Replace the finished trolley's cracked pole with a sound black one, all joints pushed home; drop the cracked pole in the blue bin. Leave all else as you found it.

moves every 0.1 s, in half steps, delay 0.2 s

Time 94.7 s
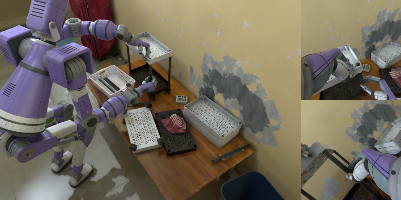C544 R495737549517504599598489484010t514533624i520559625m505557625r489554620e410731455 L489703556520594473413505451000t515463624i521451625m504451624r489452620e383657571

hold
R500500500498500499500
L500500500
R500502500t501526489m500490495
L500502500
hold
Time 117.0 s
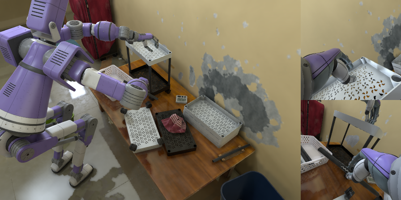C544 R480744528493595531545475586010t516533624i522559625m504558625r487556621e477666428 L501699577546589503417544465026t515474625i521433625m504433625r487432622e384660570

R561484482516534509500
R559484481516534509500
R559484481516534509500
R559484481518534510500
R557484481516534509500
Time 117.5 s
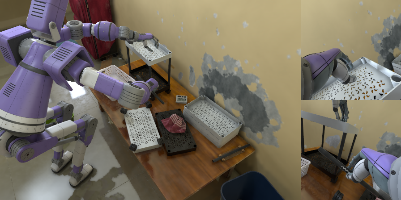C544 R495739524497589546571470564010t516533624i522559625m504558625r487556621e476662425 L501699577546589502417544465026t515474625i521433625m504433625r487432622e384660570

R557484479516534509500
R557482481516534509500
R556484483516534509500
R559484481516534509500
R559484481516534509500
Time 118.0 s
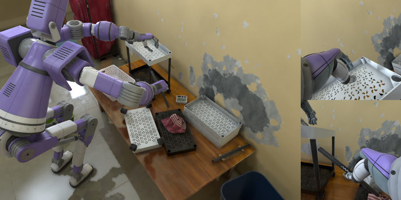C544 R511734519505581558589469535010t516533624i522559625m504558625r487556621e476659424 L501699577546589503417544465026t515474625i521433625m504433625r487432622e384660570

R559484481516534509500
R556484483516534509500
R556484483514534509500
R556484483514534509500
R556484483516534509500
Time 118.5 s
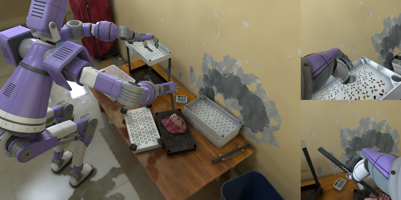C544 R527730514518573566597475501010t516533624i522559625m504558625r487556621e476659424 L501699577546589503417544465026t515474625i521433625m504433625r487432622e384660570

R558484483516534509500t500528488m500492496
R558482483516534507500
R556482484515534507500
R556484483516534509500e506512515
R556484484516534509500
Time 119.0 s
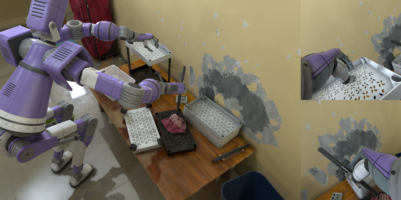C544 R543725510533565569594486469010t516533624i522558625m504558625r487556621e477662426 L501699577546589503417544465026t515474625i521433625m504433625r487432622e384660570

R551484485514530509500
R540488488510524508500
R528490492507518504500
R514496496
hold
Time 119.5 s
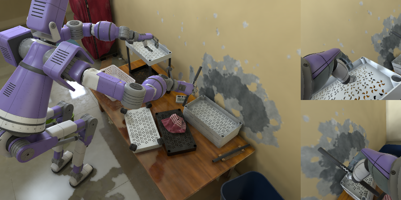C544 R557721506547559566582499443010t516533624i522558625m504558625r487556621e478666429 L501699577546589503417543465026t515474625i521433625m504433625r487432622e384660570

hold
hold
Li500499500
Lt515494500i501488501m500495502r500499500
Lt539477492i502464498m499481504r499488502
Lt550457477i504441485m499449500r498460500
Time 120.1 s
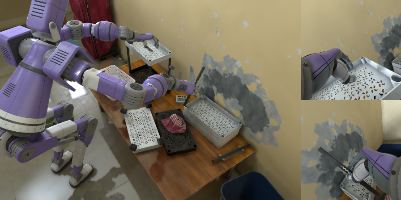C544 R559720505549559564580500440010t516533624i522558625m504558625r487556621e478667430 L501699577546589503417544465026t515474625i521432625m504433625r487432622e384660570

Lt536444462i504443475m500425479r497444490
Lt503442456i503464477m501438474r497444478
Lt489463470i502482484m501467478
Lt488484488i501496496m500495495r499486489
Lt498501502i497510510m500508507r499494495
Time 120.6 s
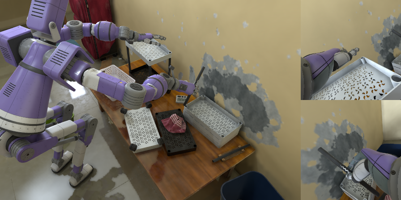C544 R559720505549559564580500440010t516533624i522558625m504558625r487556621e478667430 L501699577546589502417543465033t568406580i526362602m504352608r484368609e384660570

Lt497513509i491541526m499545521r500519512
Lt489527513i491571526m500588503r504571513
Lt477539508i496579512m502592466r507596480
Lt467545495i499552501m503557449r506573453
Lt476531493i500521497r503529453
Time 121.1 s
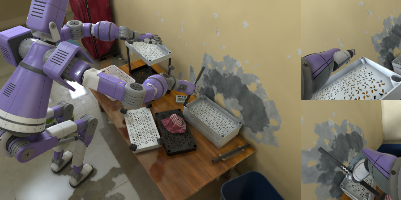C544 R559720505549559564580500440010t516533624i522558625m504558625r487556621e478667430 L501699577546589503417543465000t551417587i517413628m503421622r485409620e384660570

Lt485518496i499505499r501504478
Lt495505499m500501497r500500492
L500504500t498503498i500504499
L500520500
L500538500t499501499
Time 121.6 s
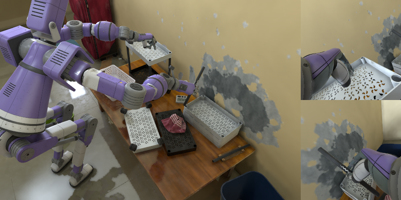C544 R559720505549559564580500440010t516533624i522558625m504558625r487556621e478667430 L501699577546589503417544465000t522455582i517449626m506456575r490460567e384660570

L500548500
L500546500
L500538500
L500530500
L500530500
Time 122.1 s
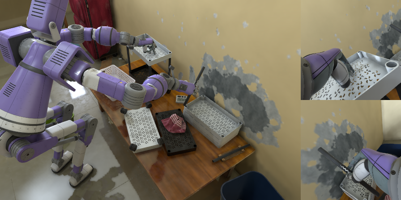C544 R559720505549559564580500440010t516533624i522558625m504558625r487556621e478667430 L501709577546589502417544465000t521456580i517452625m506457575r490460566e384666568

L500538500i501503499
hold
L499536497i502509497
Rt499528488i498482492m501491495r501498500 Li502514496
Li502516495
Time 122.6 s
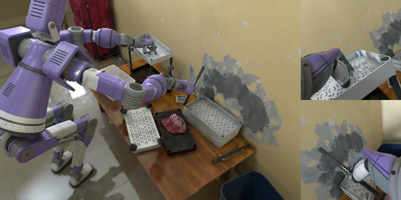C544 R558720505549559565580500440010t516533624i522558625m504558625r487556621e478667430 L501710578548588503418546465000t521456580i516441627m506457575r490460566e384668568

Li503518495
Rt500529487r500496498 Li503519494
Li503519494
Li503518494
L501528498i503518494
